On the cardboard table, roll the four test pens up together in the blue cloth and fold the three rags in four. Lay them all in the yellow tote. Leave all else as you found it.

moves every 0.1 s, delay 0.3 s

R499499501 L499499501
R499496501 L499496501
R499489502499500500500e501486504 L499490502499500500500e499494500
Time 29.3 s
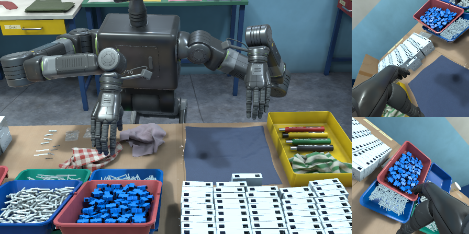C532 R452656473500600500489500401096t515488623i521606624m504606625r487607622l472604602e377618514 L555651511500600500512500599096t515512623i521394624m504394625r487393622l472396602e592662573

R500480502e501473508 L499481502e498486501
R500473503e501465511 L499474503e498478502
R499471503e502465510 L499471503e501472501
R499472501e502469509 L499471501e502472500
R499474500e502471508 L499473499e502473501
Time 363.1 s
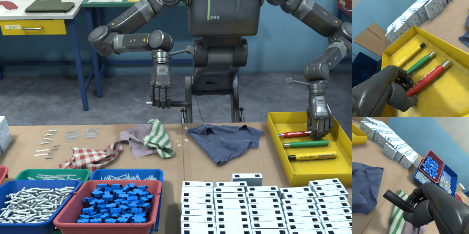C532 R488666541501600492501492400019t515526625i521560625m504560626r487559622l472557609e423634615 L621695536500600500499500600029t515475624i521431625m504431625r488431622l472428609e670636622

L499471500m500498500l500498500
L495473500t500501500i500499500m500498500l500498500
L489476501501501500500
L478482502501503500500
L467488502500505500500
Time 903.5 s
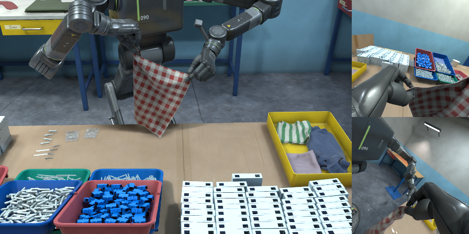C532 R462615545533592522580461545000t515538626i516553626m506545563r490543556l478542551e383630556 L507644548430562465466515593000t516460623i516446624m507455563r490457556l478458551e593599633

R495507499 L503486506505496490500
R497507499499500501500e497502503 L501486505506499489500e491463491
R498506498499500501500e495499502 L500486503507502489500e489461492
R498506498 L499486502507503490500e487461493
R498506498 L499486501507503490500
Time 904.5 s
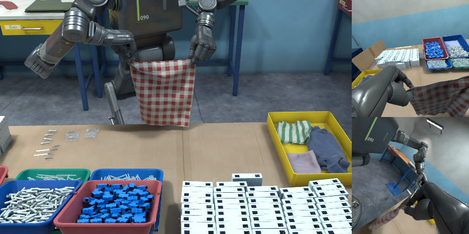C532 R458623542531593518581464546000t515538626i516553626m506545563r490543556l478542551e379632560 L509632552460589478468509594000t516460623i516446624m507455563r490457556l478458551e583564627

R498506498499500501500 L499486501507503490500
R499505498499500501500 L499487501507503490500e480475497
R499505499 L499488501506503490500
L500491501504502493500
R500500501 L500496502
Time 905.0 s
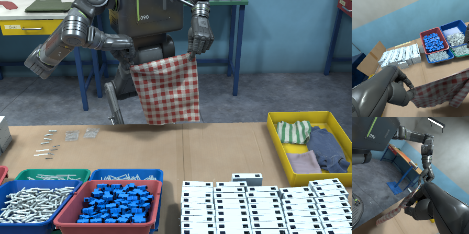C532 R457627540531594517581465546000t515538626i516553626m506545563r490543556l478542551e378633561 L509625552476597491475503597000t516460623i516446624m507455563r490457556l478458551e573551625

hold
hold
R501499501
hold
hold
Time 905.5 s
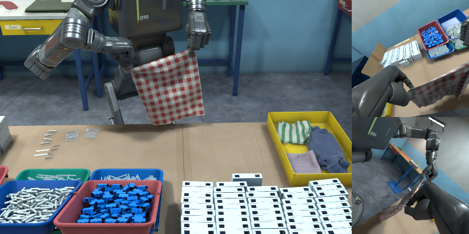C532 R457628540530594517582465546000t515538626i516553626m506545563r490543556l478542551e378633561 L509623552483599496477500597000t516460623i516446624m507455563r490457556l478458551e570548625

hold
hold
hold
hold
hold
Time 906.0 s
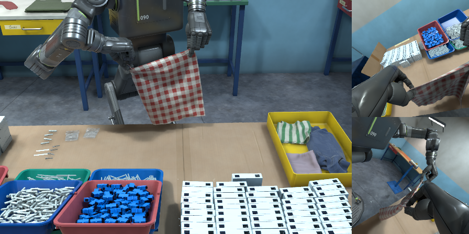C532 R457628540530594517582465546000t515538626i516553626m506545563r490543556l478542551e378633561 L509623552483599496477500597000t516460623i516446624m507455563r490457556l478458551e570548625

hold
hold
R500501501 L498495498502503497500
R499503501 L494491495503507493500
R499504501 L492488494504509490500
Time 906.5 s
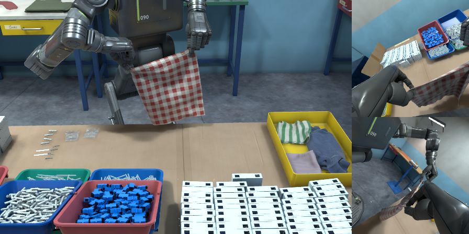C532 R457628540530594517582465546000t515538626i516553626m506545563r490543556l478542551e378633561 L509623552484599496477500597000t516460623i516446624m507455563r490457556l478458551e570548625

R499505501 L492488494504510490500
R499505502 L492488494504510491500
R499504502500500501500 L493489494503509491500
R500504501 L493489494503509490500
R500505501 L493490494504509490500
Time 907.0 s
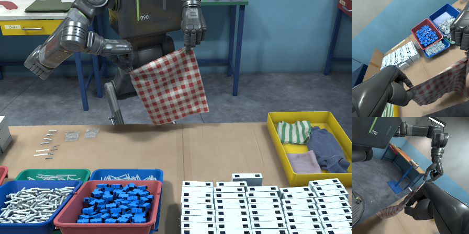C532 R456631540530594517582465546000t515538626i516553626m506545563r490543556l478542551e377634562 L506618549500600504493496600000t515460623i516446624m507455563r490457556l478458551e563545620

R499505501 L492490494504509491500
R499504501 L492489494503509491500
R500504501 L493489495503510491500e483495493
R501504501 L493490495502510491500
R502505501 L493490494501510491500
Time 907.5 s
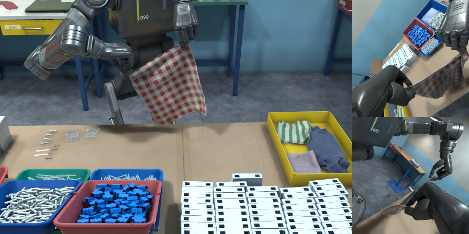C532 R456634540530594517582466546000t515538626i516553626m506545563r490543556l478542551e376635563 L503613545516598509507490599000t516460623i516446624m507455563r490457556l478458551e555543616

R502505500 L493490493500510491500
R502505500 L493491493500510491500
R502505500 L493491494501511491500
R502505500 L493491494501511491500
R502505500 L493491494500510491500
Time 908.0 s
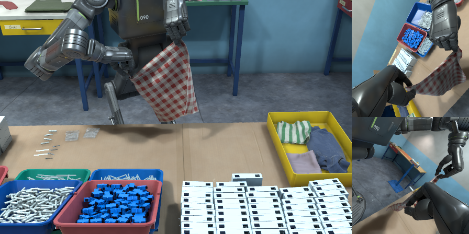C532 R456636539530594517582466546000t515538626i516553626m506545563r490543556l478542551e377636564 L499609541533594506522486596000t516460623i516446624m507455563r490457556l478458551e547542612

R502505500 L493491494500510491500
R502504501 L493491495500510492500
R502502501 L496494497500507495500
hold
L502498501
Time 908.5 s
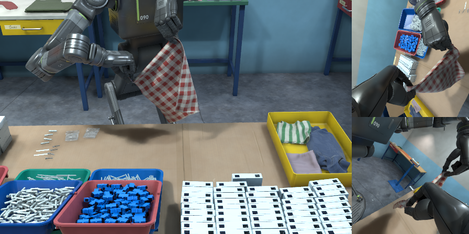C532 R457639538530594517582466546000t515538626i516553626m506545563r490543556l478542551e377637564 L496604537548587499537480591000t516460623i516446624m507455563r490457556l478458551e541542610

hold
hold
hold
hold
Rt501515495i502486495m500500501r500500501l500500501
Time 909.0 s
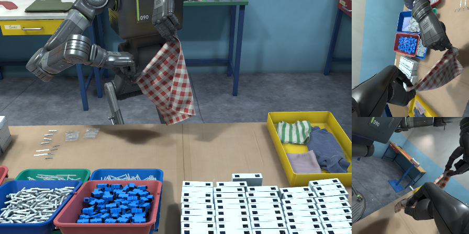C532 R457640538530594517582466546000t515538626i516553626m506545563r490543556l478542551e377637564 L496604537550587498539479590000t516460623i516446624m507455563r490457556l478458551e541542609

R499499501t501503497i501498498m500499505r500498503l501499503
Rt500490499i499512500m500497508r500498506l501498507
R499499502499500500500t500486499i499517499m500499507r500498508l500498505
R499499502t500485500i498518500m500500507
R499498501t500492500i499509500r500500504l500500502
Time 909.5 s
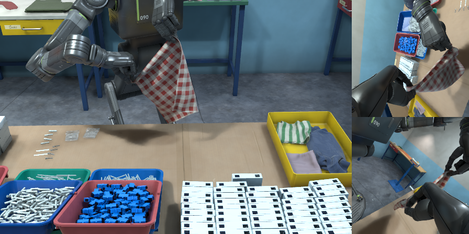C532 R457640538530594517582466546001t515534624i516558625m506543569r490541560l479540556e377637564 L496604537550587498539479590000t516460623i516446624m507455563r490457556l478458551e541542609

R499498501m500500502
R498497501i500499500m500500501l501500502
R497497501500501500500i500499500
R496497501
R495497501500501500500
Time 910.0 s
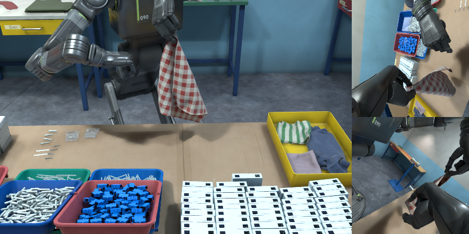C532 R456640538530594516582466546019t515523624i515571626m506544574r490540566l478539558e376637565 L496604537550587498539479590000t516460623i516446624m507455563r490457556l478458551e541542609

R494497501501502500500
R491499501503506502500
R488500500505510503500
R485501500505511504500
R485500501506511504500
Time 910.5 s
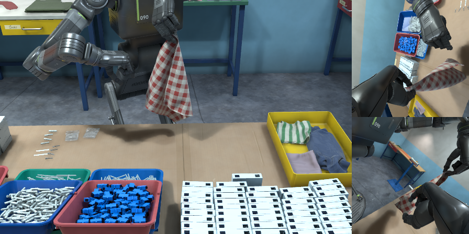C532 R453639538530594517584466542019t515523624i515571626m506543574r490540566l479539559e373636566 L496604537550587498539479590000t516460623i516446624m507455563r490457556l478458551e541542609

R486500501506512504500
R486501500506512503500
R485501500506512503500
R485501500506511504500
R485501500506511504500
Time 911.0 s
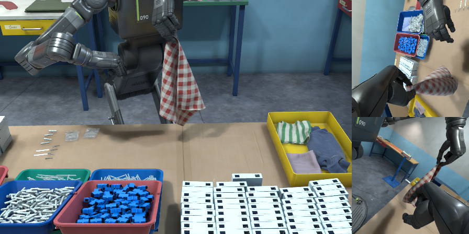C532 R445640538528594521593468520019t515523624i515571626m506543574r490540566l479539559e364633573 L496604537550587498539479590000t516460623i516446624m507455563r490457556l478458551e541542609

R487501500505511504500
R492500501504507502500
hold
R501499501500500500500
hold
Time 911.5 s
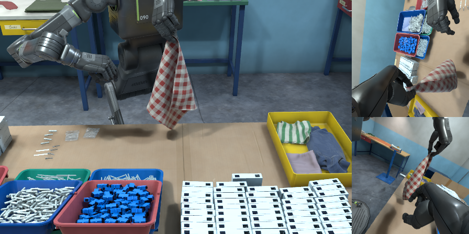C532 R438641538527593525596472499019t515523624i515571626m506543574r490540566l479539559e357629579 L496604537550587498539479590000t516460623i516446624m507455563r490457556l478458551e541542609

hold
hold
hold
hold
hold
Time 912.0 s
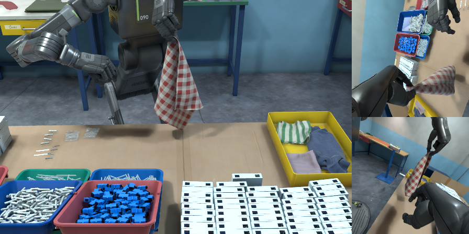C532 R438641538527593525596472499019t515523624i515571626m506543574r490540566l479539559e357629579 L496604537550587498539479590000t516460623i516446624m507455563r490457556l478458551e541542609

hold
hold
hold
hold
hold
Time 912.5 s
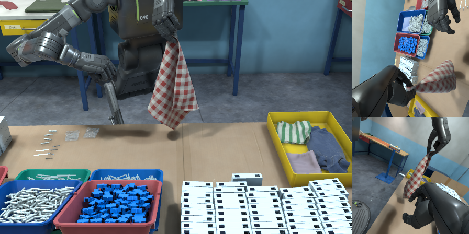C532 R438641538527593525596472499019t515523624i515571626m506543574r490540566l479539559e357629579 L496604537550587498539479590000t516460623i516446624m507455563r490457556l478458551e541542609

hold
hold
hold
hold
hold
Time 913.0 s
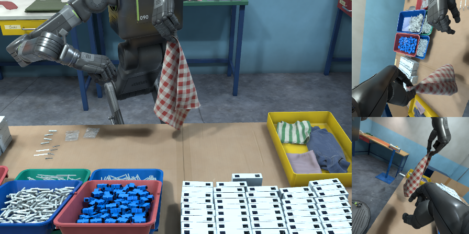C532 R438641538527593525596472499019t515523624i515571626m506543574r490540566l479539559e357629579 L496604537550587498539479590000t516460623i516446624m507455563r490457556l478458551e541542609

hold
hold
hold
hold
hold
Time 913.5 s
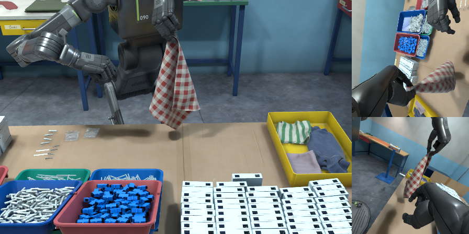C532 R438641538527593525596472499019t515523624i515571626m506543574r490540566l479539559e357629579 L496604537550587498539479590000t516460623i516446624m507455563r490457556l478458551e541542609

hold
hold
hold
hold
hold
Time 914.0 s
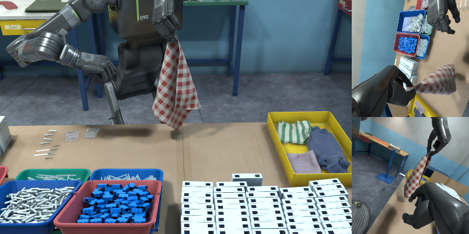C532 R438641538527593525596472499019t515523624i515571626m506543574r490540566l479539559e357629579 L496604537550587498539479590000t516460623i516446624m507455563r490457556l478458551e541542609

hold
hold
hold
hold
hold
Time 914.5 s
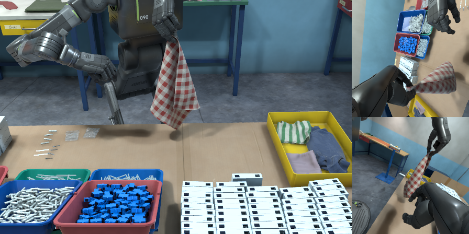C532 R438641538527593525596472499019t515523624i515571626m506543574r490540566l479539559e357629579 L496604537550587498539479590000t516460623i516446624m507455563r490457556l478458551e541542609

hold
hold
hold
hold
hold
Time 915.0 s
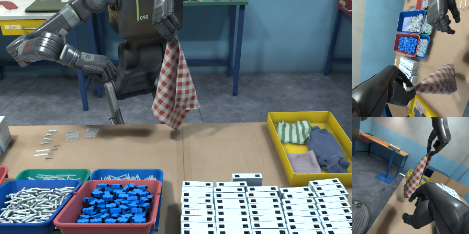C532 R438641538527593525596472499019t515523624i515571626m506543574r490540566l479539559e357629579 L496604537550587498539479590000t516460623i516446624m507455563r490457556l478458551e541542609

hold
hold
hold
hold
hold
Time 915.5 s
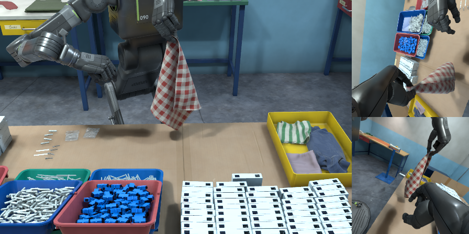C532 R438641538527593525596472499019t515523624i515571626m506543574r490540566l479539559e357629579 L496604537550587498539479590000t516460623i516446624m507455563r490457556l478458551e541542609

hold
hold
hold
hold
hold
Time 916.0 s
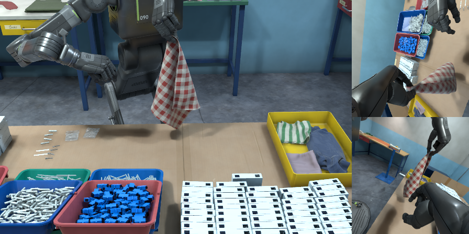C532 R438641538527593525596472499019t515523624i515571626m506543574r490540566l479539559e357629579 L496604537550587498539479590000t516460623i516446624m507455563r490457556l478458551e541542609

hold
hold
hold
hold
hold
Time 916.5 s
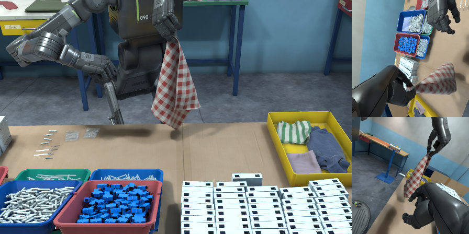C532 R438641538527593525596472499019t515523624i515571626m506543574r490540566l479539559e357629579 L496604537550587498539479590000t516460623i516446624m507455563r490457556l478458551e541542609

hold
hold
hold
hold
hold
